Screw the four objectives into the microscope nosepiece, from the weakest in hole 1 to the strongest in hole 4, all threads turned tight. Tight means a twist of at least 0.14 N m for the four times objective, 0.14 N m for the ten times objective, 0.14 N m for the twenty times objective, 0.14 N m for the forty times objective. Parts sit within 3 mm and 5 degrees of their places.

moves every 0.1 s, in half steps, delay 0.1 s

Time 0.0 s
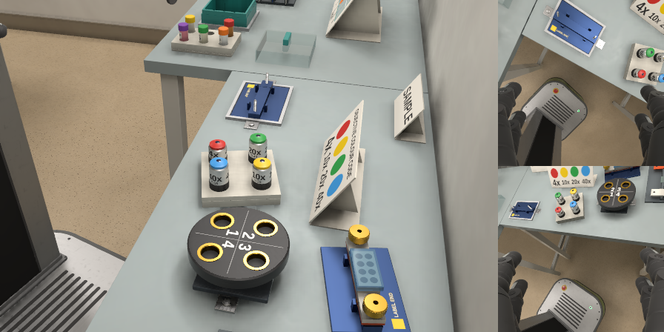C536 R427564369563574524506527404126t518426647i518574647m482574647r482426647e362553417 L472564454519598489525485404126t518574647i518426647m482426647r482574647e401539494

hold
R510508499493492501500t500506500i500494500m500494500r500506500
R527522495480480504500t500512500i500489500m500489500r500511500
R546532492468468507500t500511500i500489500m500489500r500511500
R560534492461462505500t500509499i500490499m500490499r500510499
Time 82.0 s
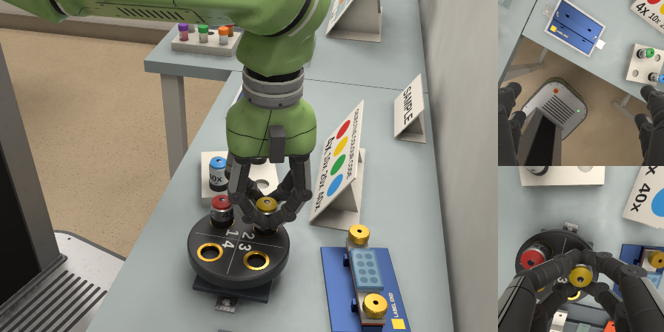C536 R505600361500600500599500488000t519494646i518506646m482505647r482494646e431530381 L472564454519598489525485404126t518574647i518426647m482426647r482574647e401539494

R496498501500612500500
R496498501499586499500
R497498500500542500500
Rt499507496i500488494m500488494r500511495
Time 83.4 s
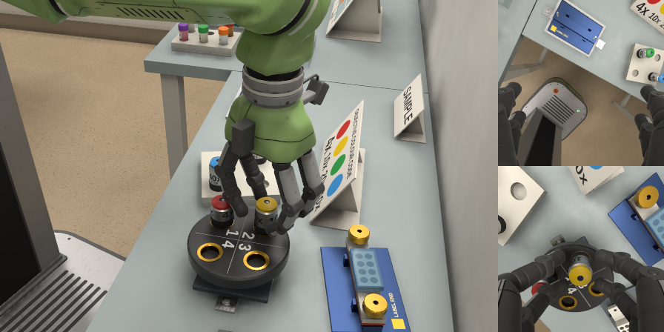C536 R505599361500600500575500434034t519475646i518525646m482525647r482477646e431530382 L472564454519598489525485404126t518574647i518426647m482426647r482574647e401539494

R497496500r500497501
R497492500
R497484500499486499500r500497501
R497472500499462499500r500499500
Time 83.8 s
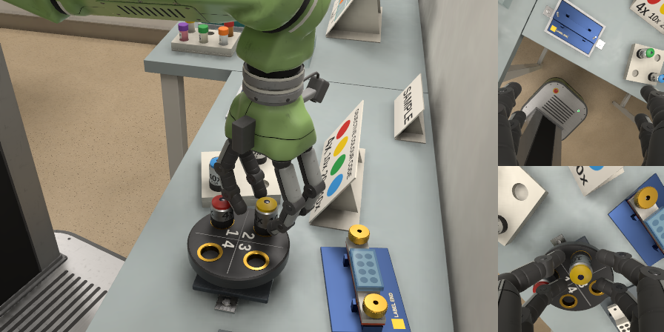C536 R505598361500600500578500437033t519475646i518525646m482525647r482475647e431531382 L472564454519598489525485404126t518574647i518426647m482426647r482574647e401539494

R500460500500434500500
R503452500500414500500r500501500
R506452500500404500500
R507452499500400500500
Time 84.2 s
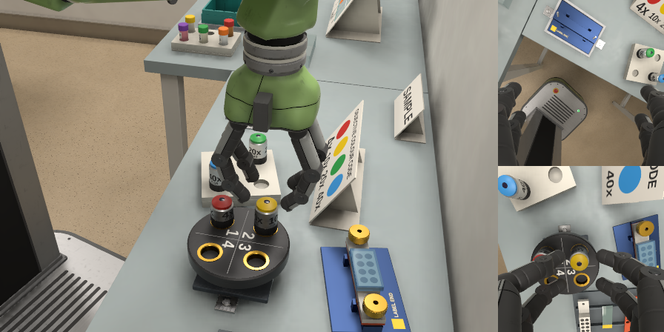C536 R506589361501600500600499491033t519475646i518525646m482525647r482475647e431529382 L472564454519598489525485404126t518574647i518426647m482426647r482574647e401539494

R511460498499398501500
R513482499499398501500
R511506501500400500500
R506530500500400500500
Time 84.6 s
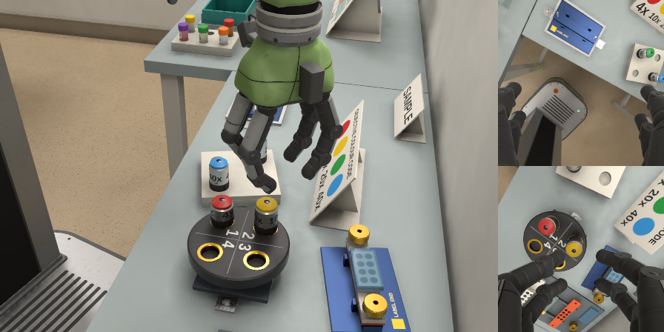C536 R509585361501600500578500563033t519475646i518525646m482525647r482475647e434524381 L472564454519598489525485404126t518574647i518426647m482426647r482574647e401539494

R501544499499400501500
R499548499500400500500
R500544500500418500500
R497542500500452500500
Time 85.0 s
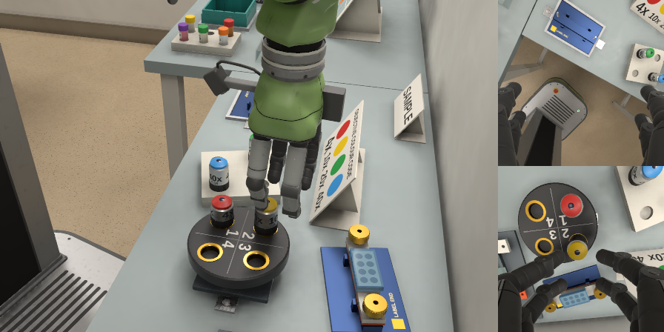C536 R510595361499600500519500598033t519475646i518525646m482525647r482475647e436523381 L472564454519598489525485404126t518574647i518426647m482426647r482574647e401539494

R499528501499480499500
R496512501500494497500
hold
hold
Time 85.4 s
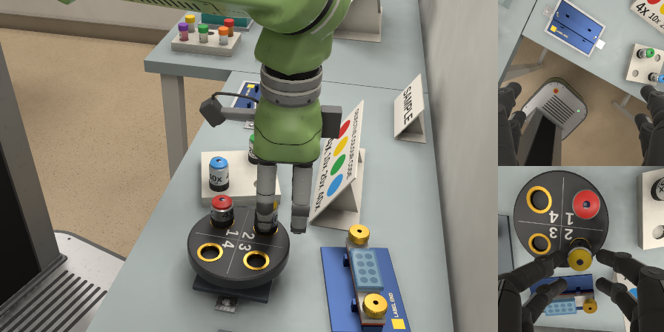C536 R510599361500600500509500600033t519475646i518525646m482525647r482475647e436524381 L472564454519598489525485404126t518574647i518426647m482426647r482574647e401539494

R497498500
Rt500504500i500496500m500495500r500505500
hold
Rt500504500i500496500m500495500r500505500
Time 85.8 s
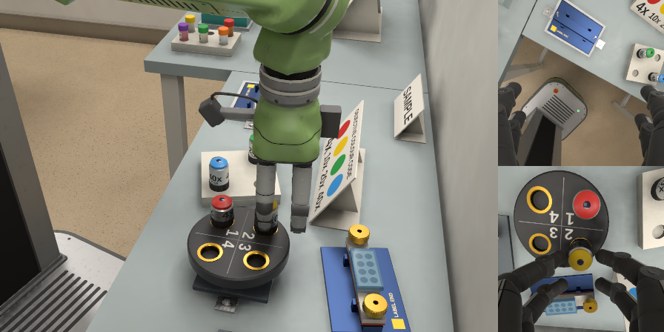C536 R510599361501600500510500600028t519478646i518522646m482522647r482479647e436524381 L472564454519598489525485404126t518574647i518426647m482426647r482574647e401539494

Rt500504500i500496500m500495500r500505500
Rt500502500i500496500m500495500r500505500
Rt500499500i500501500m500495500r500505500
Ri500501500m500495500r500505500
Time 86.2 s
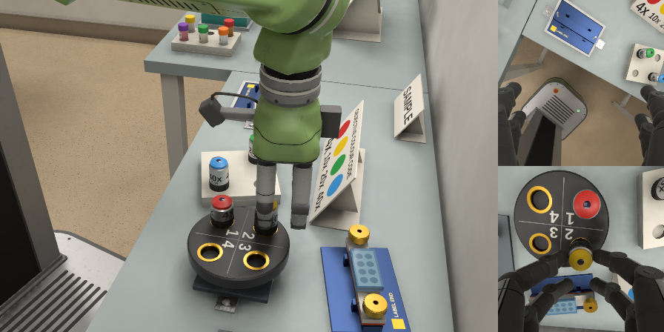C536 R510599361501600500510500600025t519479647i518520647m482516647r482484647e436524381 L472564454519598489525485404126t518574647i518426647m482426647r482574647e401539494

Rm500495500r500505500
Rm500495500r500505500
Rm500495500r500505500
Rm500495500r500505500
